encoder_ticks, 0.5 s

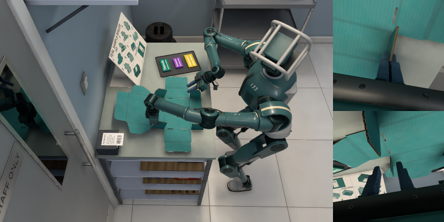R joints 83 39 -90 137 -144 96 -85, 431 -107 102, 73 1 -68, -1 100 1, 32. L joints 98 6 -115 36 -64 86 -152, 618 124 68, -7 0 -100, -3 100 0, 2. Torso joints 348. Base. Camera 517 1005 1438, 3 -58 -82, -100 -3 -1
2993,2494,1020,3610,409,3138,1079,32,3159,2116,744,2460,1317,3030,322,2,348,0,0,2048

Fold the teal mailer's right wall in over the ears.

2993,2494,1020,3609,409,3138,1078,32,3168,2120,740,2469,1272,2936,314,0,348,0,0,2048
